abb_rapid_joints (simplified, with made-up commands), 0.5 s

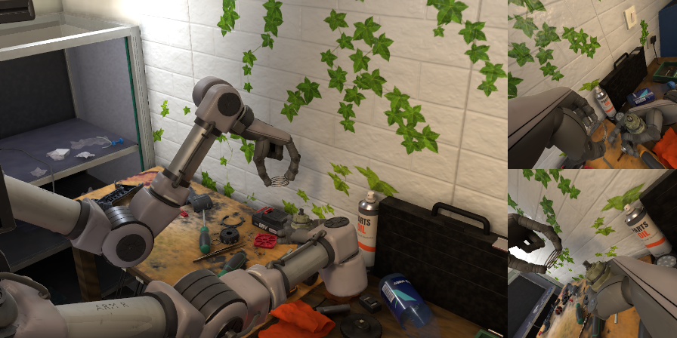R joints 53 -19 35 66 -66 7, 621 177 853, -47 87 -15, 88 44 -15, 3, tips 28 65 99, 26 105 125, 5 60 123, -11 54 122, -40 102 103. L joints 45 -2 95 10 -99 1, 648 218 957, 6 -15 -99, -99 13 -8, 35, tips 15 -21 124, 23 -71 125, 5 -71 125, -12 -42 56, -28 -39 51. Torso joints 328. Base. Camera 98 -654 1462, 44 79 -43, 86 -50 -3
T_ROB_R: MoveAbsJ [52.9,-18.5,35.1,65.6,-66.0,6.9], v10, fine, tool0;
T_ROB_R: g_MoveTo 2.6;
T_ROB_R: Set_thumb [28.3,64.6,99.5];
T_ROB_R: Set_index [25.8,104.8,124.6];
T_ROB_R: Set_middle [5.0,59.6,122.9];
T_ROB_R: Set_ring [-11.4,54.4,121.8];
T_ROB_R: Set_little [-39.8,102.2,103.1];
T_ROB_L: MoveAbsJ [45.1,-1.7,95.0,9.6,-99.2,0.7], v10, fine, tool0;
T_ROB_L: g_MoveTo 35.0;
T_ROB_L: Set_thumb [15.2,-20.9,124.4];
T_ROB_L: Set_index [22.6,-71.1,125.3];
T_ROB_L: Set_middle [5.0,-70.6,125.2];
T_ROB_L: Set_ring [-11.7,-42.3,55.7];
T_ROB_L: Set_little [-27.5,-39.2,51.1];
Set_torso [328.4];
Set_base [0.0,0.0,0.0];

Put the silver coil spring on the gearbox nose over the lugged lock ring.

T_ROB_R: MoveAbsJ [52.9,-18.6,35.2,65.3,-66.0,6.9], v10, fine, tool0;
T_ROB_R: g_MoveTo 0.0;
T_ROB_R: Set_thumb [28.6,83.8,73.7];
T_ROB_R: Set_index [25.9,104.4,124.4];
T_ROB_R: Set_middle [5.0,52.2,119.9];
T_ROB_R: Set_ring [-11.4,54.3,121.8];
T_ROB_R: Set_little [-39.7,101.7,103.7];
T_ROB_L: MoveAbsJ [50.0,-10.4,81.2,3.2,-100.6,0.9], v200, fine, tool0;
T_ROB_L: g_MoveTo 20.0;
T_ROB_L: Set_thumb [16.2,-32.9,122.3];
T_ROB_L: Set_index [22.7,-65.5,124.3];
T_ROB_L: Set_middle [5.0,-64.0,123.2];
T_ROB_L: Set_ring [-11.6,-42.3,55.6];
T_ROB_L: Set_little [-27.3,-39.3,51.0];
